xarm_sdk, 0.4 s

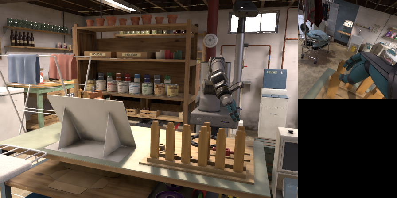R 707 201 218, 17 48 -86, 99 -9 15, 22, tips 13 22 104, 20 57 105, 6 57 105. Base. Camera 1757 235 461, -92 -36 -17, -37 93 1
arm.set_servo_cartesian([706.8, 200.8, 218.0, 170.4, -29.2, 89.8])
arm.set_gripper_position(230)
arm.move_thumb(12.8, 22.4, 104.5)
arm.move_index(19.8, 56.8, 105.3)
arm.move_middle(5.5, 56.6, 104.9)
base.move(0.0, 0.0, 0.0)

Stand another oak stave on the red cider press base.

arm.set_servo_cartesian([712.0, 217.6, 216.4, 169.9, -29.5, 90.0])
arm.set_gripper_position(232)
arm.move_thumb(12.9, 22.3, 104.5)
arm.move_index(19.8, 56.9, 105.3)
arm.move_middle(5.5, 56.7, 104.9)
base.move(0.0, 0.2, 0.0)
